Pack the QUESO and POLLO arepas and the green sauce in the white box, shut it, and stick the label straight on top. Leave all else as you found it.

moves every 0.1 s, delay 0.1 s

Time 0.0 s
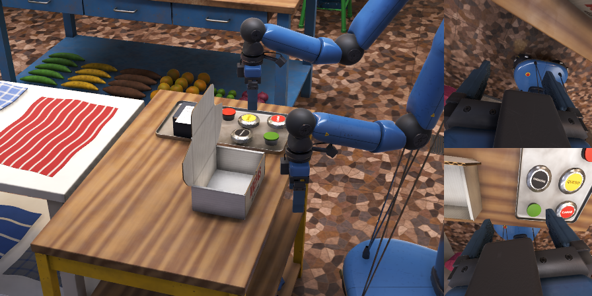C532 R520749718500600500501500600094e594714735 L546769616500600500501500600094e621728634

hold
R500504505 L499497498501503502500
R500510514500500500497 L498493496502507504460
R500516524 L498489495503511506460
R499522533 L498487494503513508460
R499526538 L498487493503513508500
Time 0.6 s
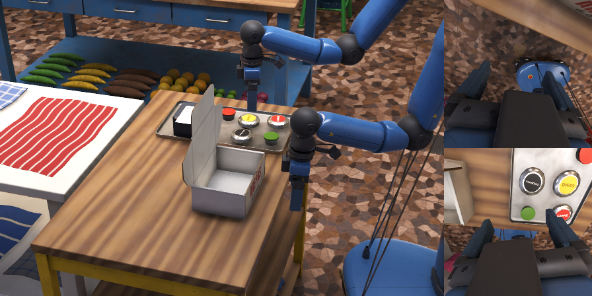C532 R519755726500600500501500600094e595715738 L545765614493600504514497599094e622728633

R500527539 L498487494503514508460
R500527538 L497486494503514508460
R500527538 L498486493503513508471
R499526538 L498486493503513509500
R500526538 L498487494503513509500
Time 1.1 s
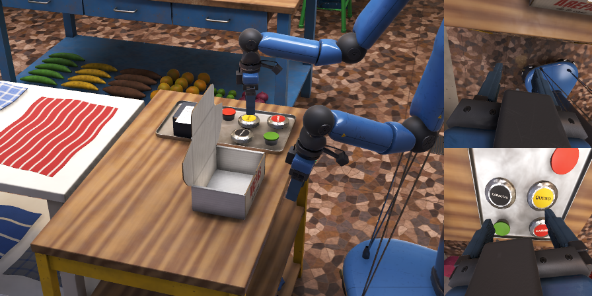C532 R519770747500600500501500600091e599718747 L543758610480597514539495592054e625728631

R500522532 L499486494503513508500
R501516524 L499486494503514508500
R500508514 L499487494502513508500
R500502505 L500489495502510507500
L500493496502507505500
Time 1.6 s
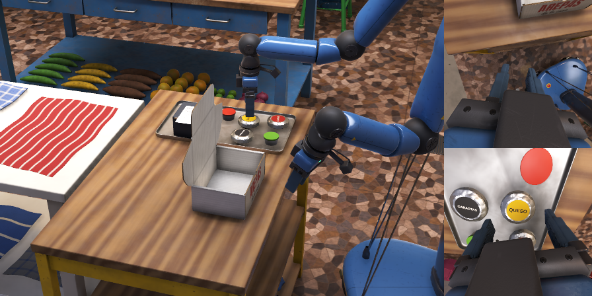C532 R519779761500600500501500600091e599718752 L543751607469592525562499579032e625728629

L500497498
hold
hold
hold
R500502500
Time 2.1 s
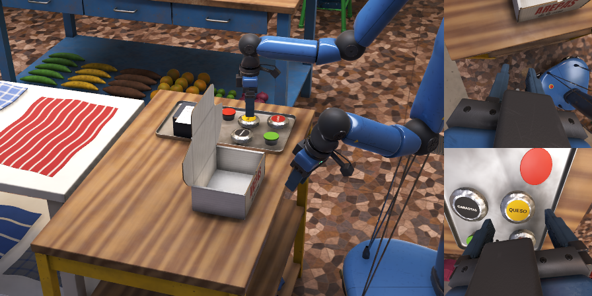C532 R519779761500600500501500600091e599718752 L543749606468591527565500576032e625728628

R500509500
R500516499
R500521500
R500522500
R500519500
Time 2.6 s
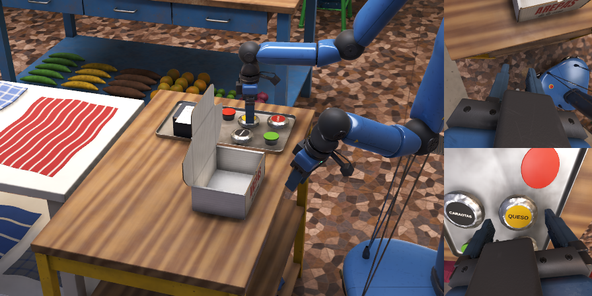C532 R520787760500600500501500600091e598717752 L543749606468591527565500576032e625728628

R499515500
R500508500
hold
R501500500
R500500500500500500480
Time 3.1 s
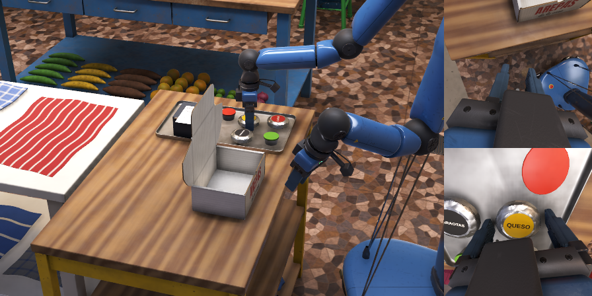C532 R519792760500600500501500600091e597717753 L543749606468591527565500576032e625728628

hold
R500500500
hold
hold
hold
hold
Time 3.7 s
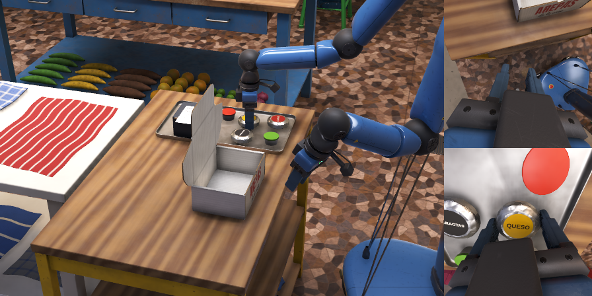C532 R519793760500600500501500600074e597717753 L543749606468591527565500576032e625728628

R500500500
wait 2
R500489500
R501476499
R504468494
R508467487
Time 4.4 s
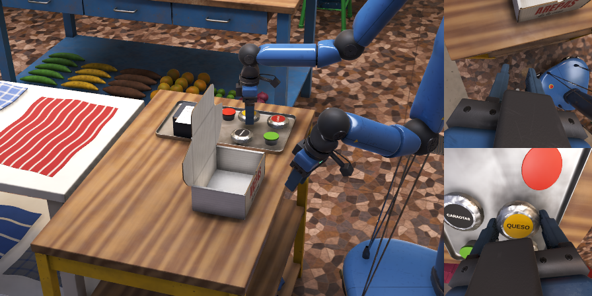C532 R520786760500600500501500600073e598717752 L542749606468591527565500576032e625728628

R515476475
R522486464501500499500
R526493458
R526495457500501499500
R527494458
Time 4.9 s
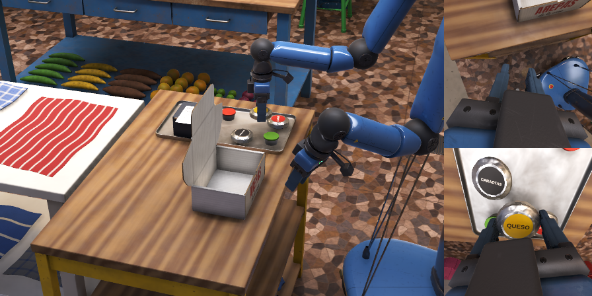C532 R530776742501600501501499600073e608723746 L543749606468591527565500576032e625728628

R526493458
R526493458
R526493458
R526494458
R526494458
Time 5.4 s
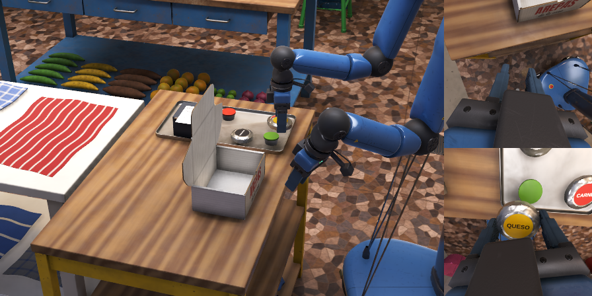C532 R544773719501600501502499600073e619727740 L543749606468591527565500576032e625728628

R526494458
R527494458
R527494458
R527494459499499500500
R527493459
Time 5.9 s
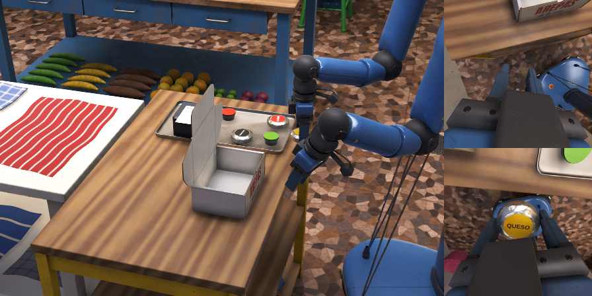C532 R559769695501600501501499600073e625728736 L543749606468591527565500576032e625728628

R526493461499500500500
R521494469
R514496478499500500500
R507498488
hold
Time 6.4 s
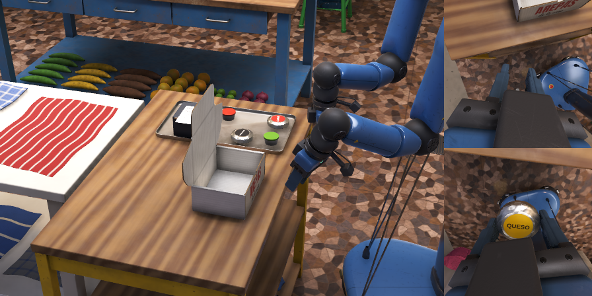C532 R570767678500600500501500600073e627728731 L543749606468591527565500576032e625728628

hold
hold
hold
B503503498
B508507494
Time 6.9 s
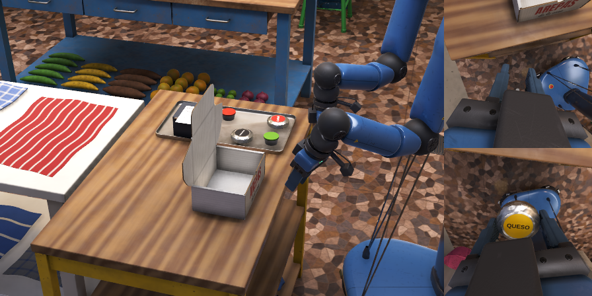C532 R570767678500600500501500600073e627727731 L542749606468591527565500576032e625728628

B514512489
B520517485
B525521481
B529524478
B532527475
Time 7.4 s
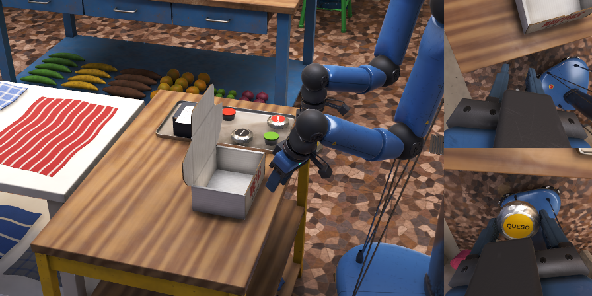C532 R559767675500600500506500600073e621728725 L528749605469591529569500572032e613728622

B534529473
B536531471
B537531471
B538531471
B537531471
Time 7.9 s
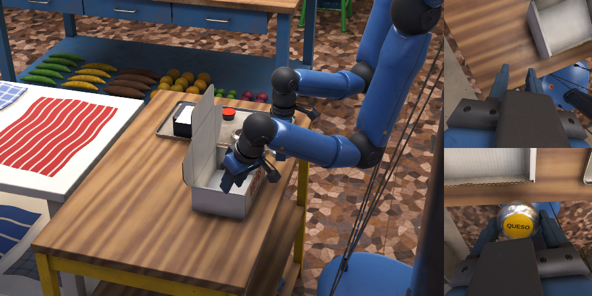C532 R538767670500600500517500599073e604727714 L498749604473591532576500565032e586728613

B536530472
B533528474
B529525477
B525521480
B521517484
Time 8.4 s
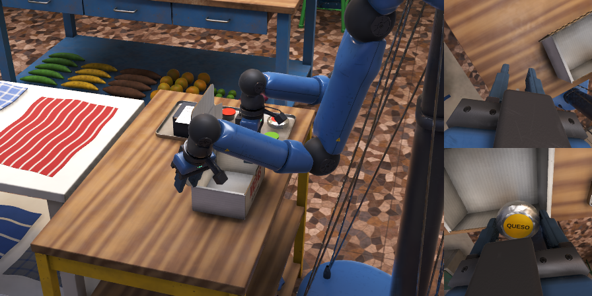C532 R516767668501600500527500596073e587727705 L471750606476591535582500557032e558728606

B516513488
B510509492
hold
hold
hold
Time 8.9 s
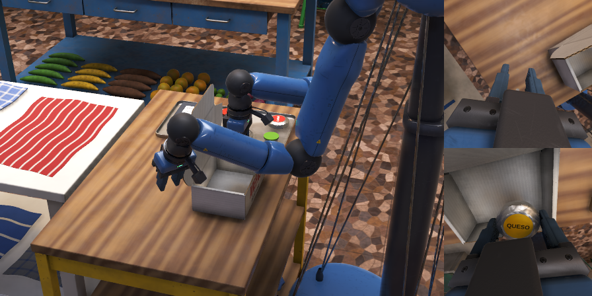C532 R509767668501600500530500595073e580727702 L462750608478591536584500554032e547728604

hold
hold
hold
hold
hold
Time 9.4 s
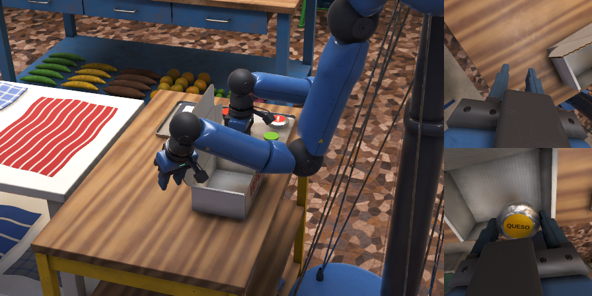C532 R510767668500600500530500595073e580728702 L462749608477591536584500554032e547728604

hold
hold
R501509499
R501520497500499500500
R500527498
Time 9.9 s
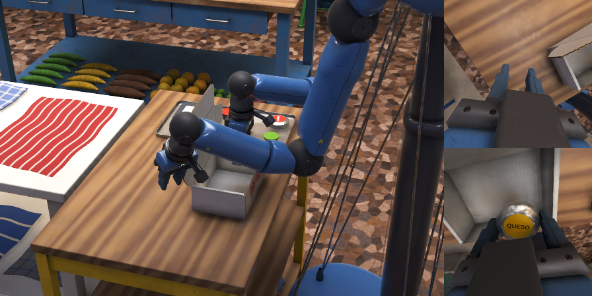C532 R510770668500600500530500595073e580728702 L463749608477591536584500554032e547728604

R500529499
R501531500500500501500
R501532500
R500527500
R500520500
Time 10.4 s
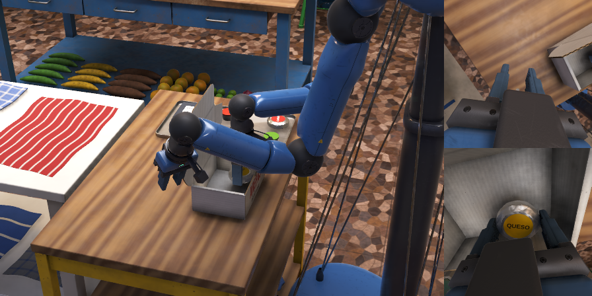C532 R510787668500600500529500596073e582728703 L462749608477591536584500554032e547728604

R500514500
R500510500500500500510
R500505500
hold
hold
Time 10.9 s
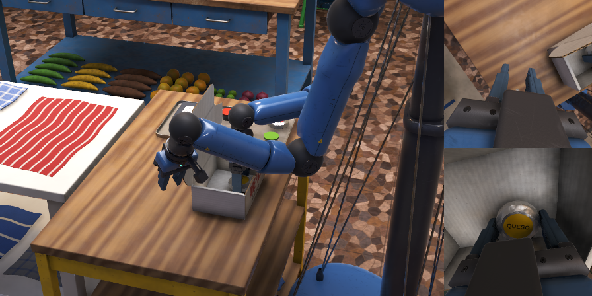C532 R510793668500600500529500596073e582728703 L462749608477591536584500554032e547728604

hold
hold
hold
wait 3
R500488500 L500507500
R500474500 L500515500
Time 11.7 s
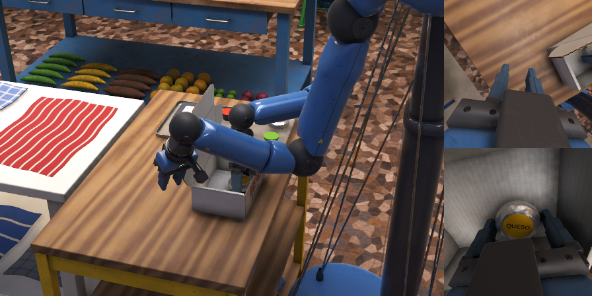C532 R510793668500600500529500596083e582728703 L462749608477591536584500554032e547728604

R500462500 L501522500
R501455502 L501526500
R505457511 L501523500
R509465522500499501490 L501516501
R514479534499498501500 L500508501
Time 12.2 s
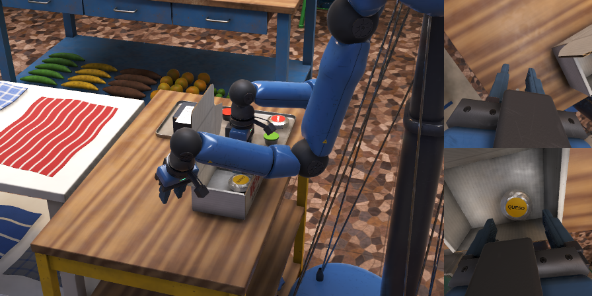C532 R511773670499600500529500596083e583728703 L463761608477591536584500554032e551729605

R517492544
R519501548
R520505548500500500500
R520507547
R519509547
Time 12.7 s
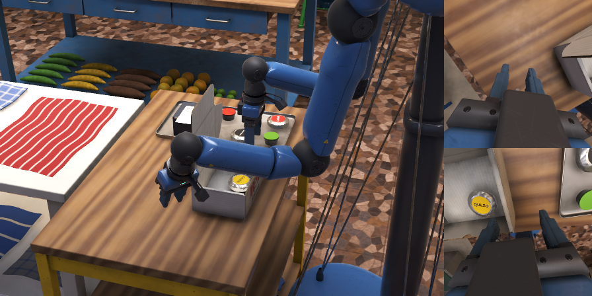C532 R520768692498600498527503596073e597731711 L463763608477591536584500554032e552729605

R519511547501499499500
R520512547
R520513546502500499500
R519513544
R516511535502500499500
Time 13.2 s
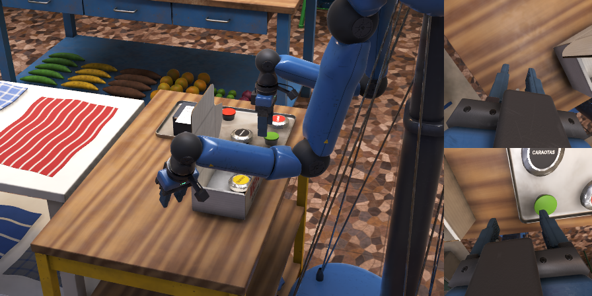C532 R531774718499600498527502596073e610731712 L463763608477591536584500554032e552729605

R512508525
R506504513
hold
R500500501
hold
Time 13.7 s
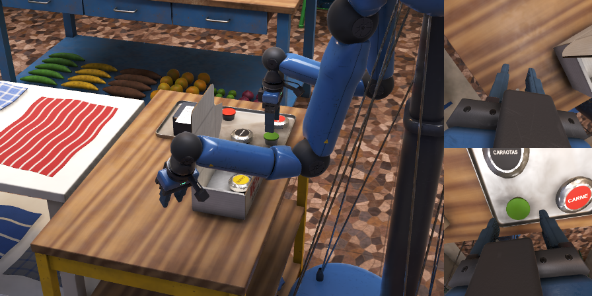C532 R537777729500600500527500596073e613730710 L463763608477591536584500554032e552729605

R500502500
R500509500
R500517500
R500522500
R500523500
R500520500
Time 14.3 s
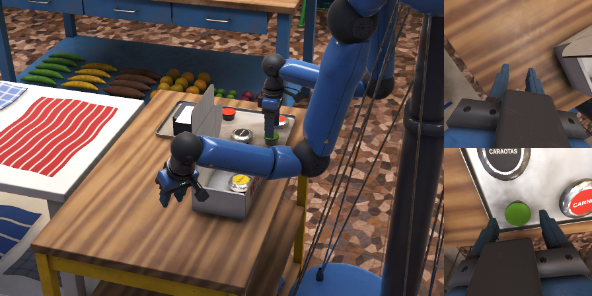C532 R537784729500600500527500596073e614730710 L463763608477591536584500554032e552729605

R500515500
R500508500
hold
hold
R500499500500500500474
R500500500
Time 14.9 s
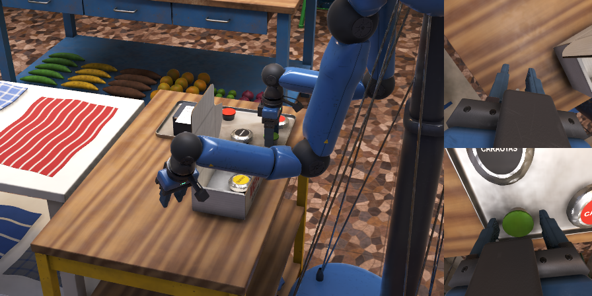C532 R537791729500600500527500596073e614730710 L463763608477591536584500554032e552729605

hold
hold
R500500500
hold
hold
hold
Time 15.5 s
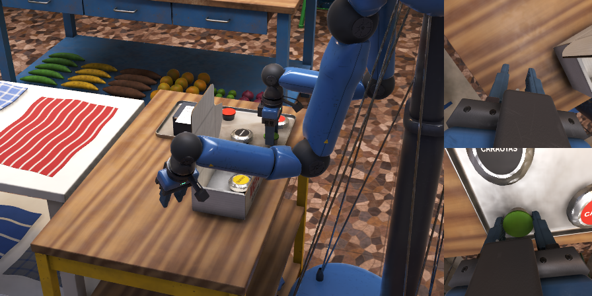C532 R537791729500600500527500596049e614730710 L463763608477591536584500554032e552729605

R500488500
R499475499
R497467493
R494464483
R489471470499500501500
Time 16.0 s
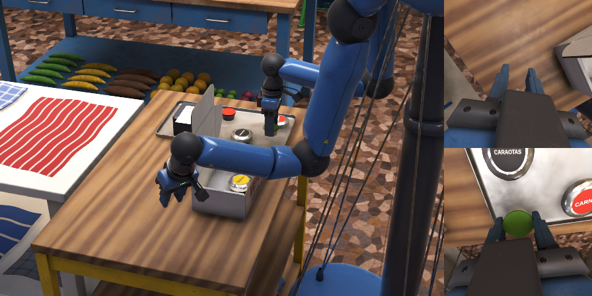C532 R536780727500600500527500596049e614730710 L463763608477591536584500554032e552729605

R485482459
R483487453498500501500
R482488452
R481488453499500501500
R482488453499500502500
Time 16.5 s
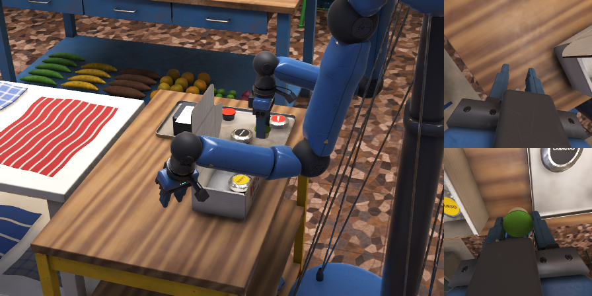C532 R527770704498600499527502596049e606731713 L463763608477591536584500554032e552729605

R482491452
R482494452
R482497451499501499500
R483500451
R484502451500501499500
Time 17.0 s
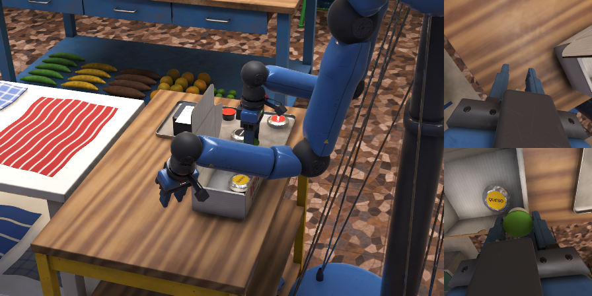C532 R517766677497600498527503596049e591730708 L463763608477591536584500554032e552729605

R484503451501501499500
R484502451501501499500
R485502454
R488502463500500499500
R492502473
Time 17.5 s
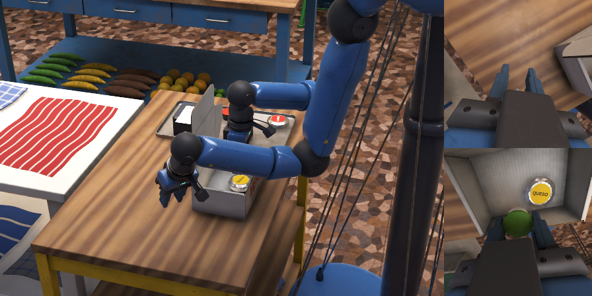C532 R508768651499600500529500596049e575725695 L463763608477591536584500554032e552729605

R496501487
R499500497
R500499500 L501499500
R500499500500501500500
hold
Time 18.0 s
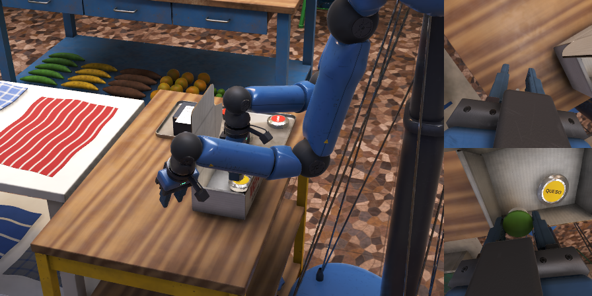C532 R507768646500600500529500596049e571723691 L463763608477591536584500554032e552729605

L500500500
R500502500
R500512501
R500523502
R500531501
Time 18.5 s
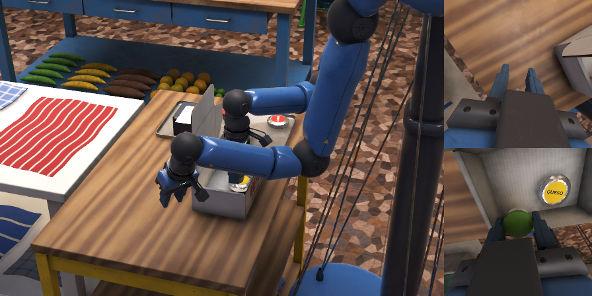C532 R507772646500600500530500596049e572723691 L463763608477591536584500554032e552729605

R500535500
R500533500
R500527500
R500519500
R500512500499499501510
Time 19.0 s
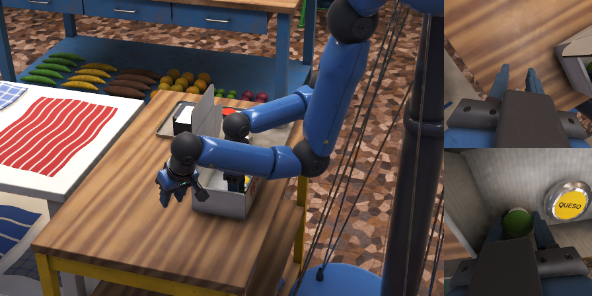C532 R506789646500600501530499596049e572723691 L463763608477591536584500554032e552729605

R500505500
R501502500500500500500
hold
R500499500
hold
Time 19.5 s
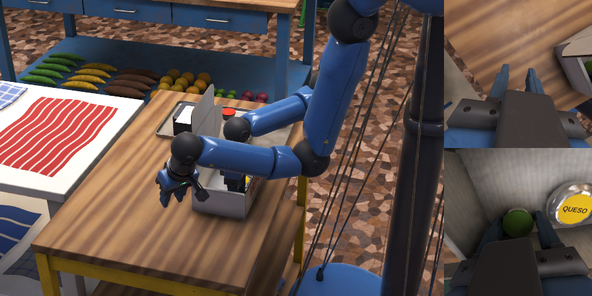C532 R507792646500600500529500596059e572723691 L463763608477591536584500554032e552729605

hold
hold
R500487500
R500473500
R500462501
R501457504
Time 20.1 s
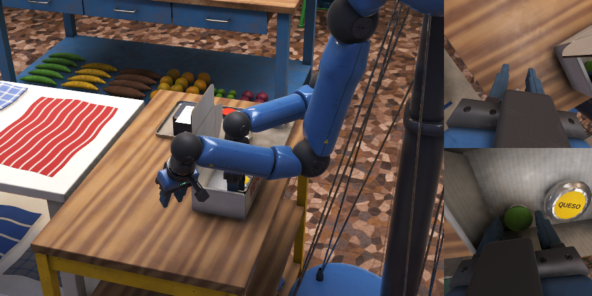C532 R506786646500600500529500596059e572723692 L463763608477591536584500554032e552729605

R501462517500497501500
R502471533500495502500
R502480545499494502500
R503487551499492503535
R503491553499492503500
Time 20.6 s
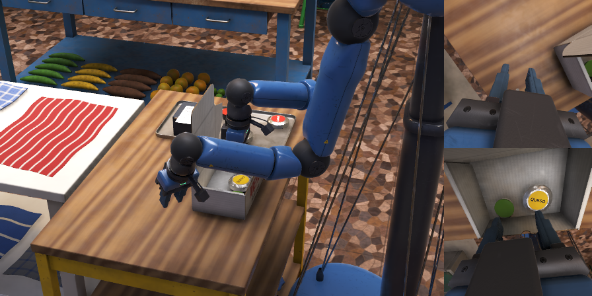C532 R507767659497600499523502597059e577726698 L463763608477591536584500554032e552729605

R503492553499492503500
R502492552498492503500
R500493552497493504500
R497495552497493504500
R495496552497492504500
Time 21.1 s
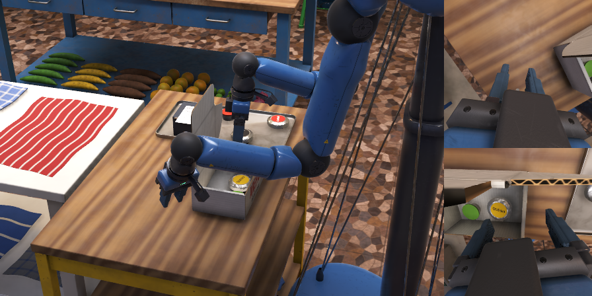C532 R508762688491599493508508599094e588730709 L463763608477591536584500554032e552729605

R493497552498492505500
R490499552498492506500
R488501552498492505500
R487502551499492505500
R485503551500492505500
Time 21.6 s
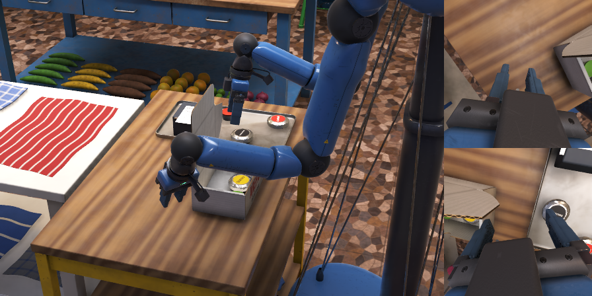C532 R504761717483597485491514599094e589730715 L463763608477591536584500554032e552729605

R484505551501492504500
R484505551501491504500
R484505551501491504500
R484505550501492504500
R483505550502492504500
